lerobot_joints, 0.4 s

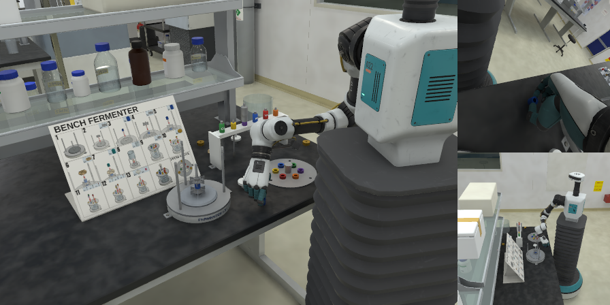R joints -25 30 127 55 -73 -50, 260 -222 7, 0 0 -100, 41 91 0, 5, tips 17 32 107, 18 60 108, 7 45 63, -10 43 56, -22 42 51. Torso joints 448. Base. Camera 495 752 710, -12 -88 -46, -99 16 -4
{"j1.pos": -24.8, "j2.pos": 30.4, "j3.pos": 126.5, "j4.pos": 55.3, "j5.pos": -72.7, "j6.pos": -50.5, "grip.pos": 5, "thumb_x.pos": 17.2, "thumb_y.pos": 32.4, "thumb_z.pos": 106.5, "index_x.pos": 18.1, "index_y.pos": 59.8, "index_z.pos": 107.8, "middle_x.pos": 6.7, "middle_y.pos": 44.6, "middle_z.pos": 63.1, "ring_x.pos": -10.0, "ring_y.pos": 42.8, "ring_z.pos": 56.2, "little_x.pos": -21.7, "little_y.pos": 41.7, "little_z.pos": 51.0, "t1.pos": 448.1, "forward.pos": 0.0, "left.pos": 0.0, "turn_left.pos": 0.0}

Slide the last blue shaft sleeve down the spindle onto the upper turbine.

{"j1.pos": -24.8, "j2.pos": 30.0, "j3.pos": 125.9, "j4.pos": 55.2, "j5.pos": -72.6, "j6.pos": -51.1, "grip.pos": 0, "thumb_x.pos": 17.6, "thumb_y.pos": 38.1, "thumb_z.pos": 103.8, "index_x.pos": 19.3, "index_y.pos": 53.0, "index_z.pos": 104.9, "middle_x.pos": 6.7, "middle_y.pos": 44.6, "middle_z.pos": 63.0, "ring_x.pos": -10.5, "ring_y.pos": 42.2, "ring_z.pos": 56.6, "little_x.pos": -21.1, "little_y.pos": 40.9, "little_z.pos": 51.8, "t1.pos": 448.1, "forward.pos": -0.1, "left.pos": 0.1, "turn_left.pos": 0.0}
